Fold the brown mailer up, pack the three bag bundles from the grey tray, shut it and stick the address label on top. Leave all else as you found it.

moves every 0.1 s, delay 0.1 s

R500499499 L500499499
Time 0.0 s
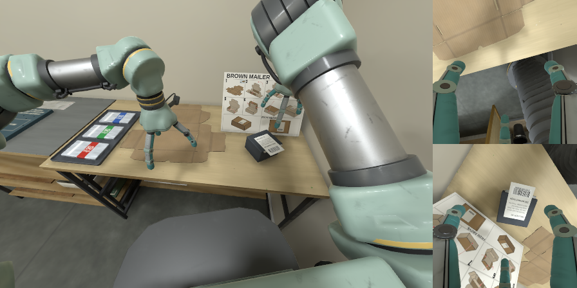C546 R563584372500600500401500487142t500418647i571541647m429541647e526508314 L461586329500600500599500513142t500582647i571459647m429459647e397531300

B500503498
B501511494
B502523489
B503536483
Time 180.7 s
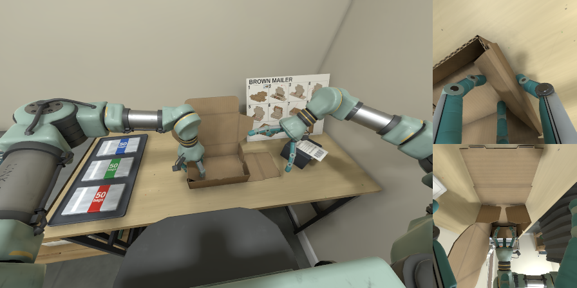C545 R547604344436576491474467409142t500391627i593554630m407554630e627562293 L477625335501600499401501487060t500531652i533473648m468473647e412551312

R464516498499499511500 L490506496
R454520497499499513500 L488506496
R452520497498500513500 L488505496
R455517496498500512500 L488505496
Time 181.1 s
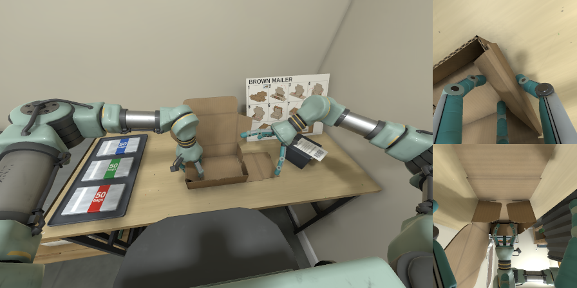C545 R535609344428568489479463409142t500391627i593554630m407554630e623569297 L475625335501600500401501487060t500530652i533473648m469473647e409551311

R459514496499500510500 L488505497
R463512495499500509500 L488505496
R475508496 L488505496
L489505496
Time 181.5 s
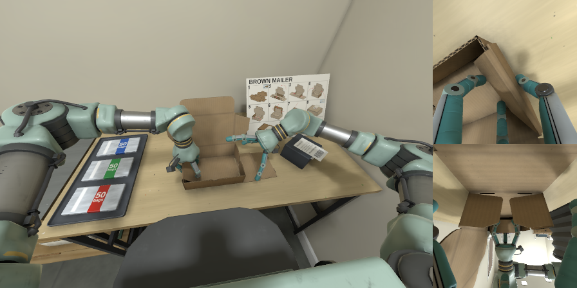C545 R520615342419558488484459410142t500391627i593554630m407554630e618576301 L472625334500600500401500487060t500530652i533473648m469473647e407551310

L491505497
hold
hold
hold
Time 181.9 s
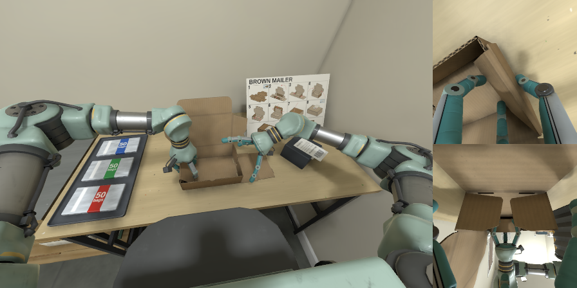C545 R519615342419558488484459410142t500391627i593554630m407554630e618577301 L470625334500600500401500487059t500530652i533473648m469474647e406551309

R494499499
R489499498
R483499497e492500509
R480499496
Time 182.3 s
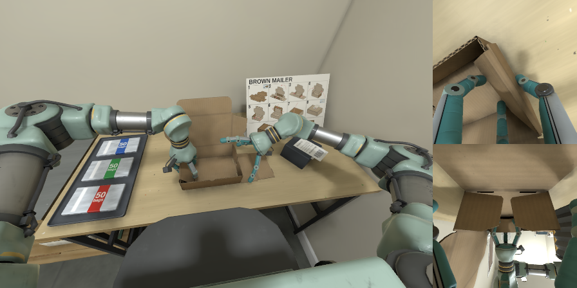C545 R516615342419558488484459410142t500391627i593554630m407554630e616577302 L470625334500600500401500487059t500530652i533473648m469474647e406551309

R480499496
R481499496
R483499497
R484499497
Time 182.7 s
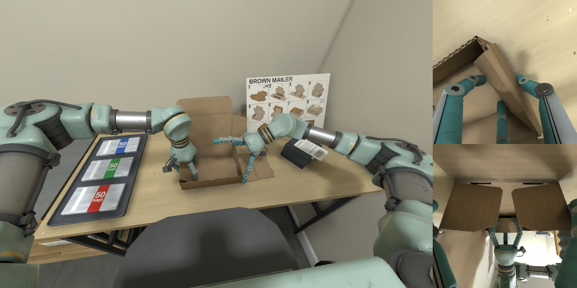C545 R510615341419558488484459410142t500391627i594555630m407554630e613577305 L470625334500600500401500487059t500530652i533473648m469474647e406551309

R488498497
Ri501501499
Li503508498m496508500
Li507510497m494511499
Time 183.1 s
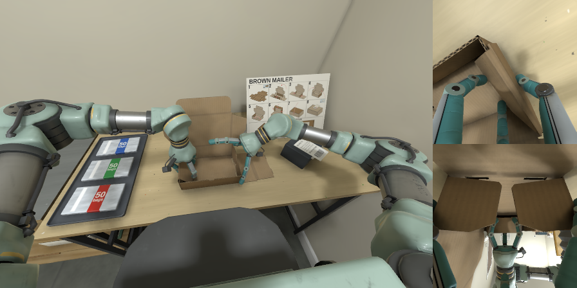C545 R508615340420558487485459410142t500391627i597555628m407554630e612577306 L470625334500600500401499487058t500530652i533474648m469475647e406550309

R497499500 Li509509497
Ri498501501 Lt500501500i513501499m487500500
Lt500501500i517496500m482497501
Ri497501502 Lt500499500i514495500m482496500
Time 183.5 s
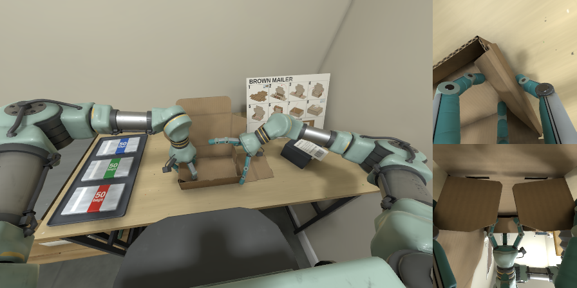C545 R508615340420558487485459410142t500391627i597556627m407554630e612577306 L469625334499600500401498487076t500533652i546472646m457472647e406550309

Lt500497500i507493501m485492500
Li498493502m493491499
Ri497499502 Li493498502m502492500
Ri497499503 Li492502501m514496500
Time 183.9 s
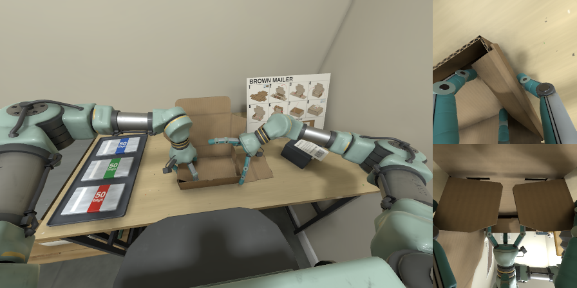C545 R508615340419558487485459410142t500391627i597556627m407554630e612577306 L470626334498600499401498487088t500533653i548465648m448463646e407551309

Li488507500m514503500
Ri498499502 Li487509499m508506500
Li487511499m501506500
Ri496498503 Li490511499
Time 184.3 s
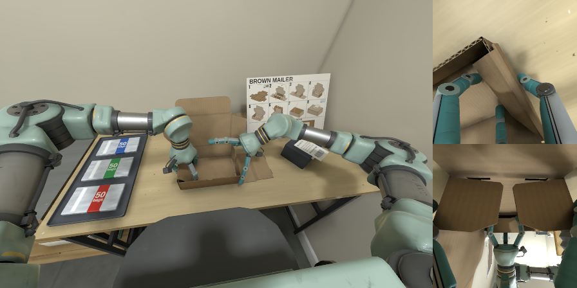C545 R508615340419558487484459410142t500391627i596556628m407554630e612577306 L470626334498600499401498487072t500534653i536471647m460467646e407551309

Li497508500
Li505503501m500501500
hold
hold
